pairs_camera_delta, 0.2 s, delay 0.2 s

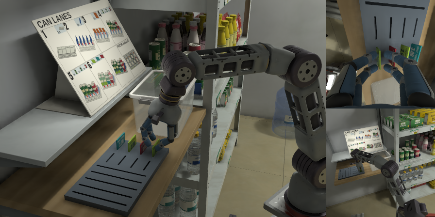R -21 100 1040, -25 83 51, -90 -38 19, 14, tips 18 -15 147, 18 15 146, -18 15 147, -18 -15 146. Base. Camera 600, -1 -90 -44

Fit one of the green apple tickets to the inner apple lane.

position x=+0 y=+8 z=+4 grip=-4 thumb thumb_x=+0 thumb_y=+4 thumb_z=+0 index index_x=+0 index_y=-3 index_z=+0 middle middle_x=+0 middle_y=-4 middle_z=+0 ring ring_x=+0 ring_y=+3 ring_z=+0 | base forward=+0 left=+0 turn_left=+0.0
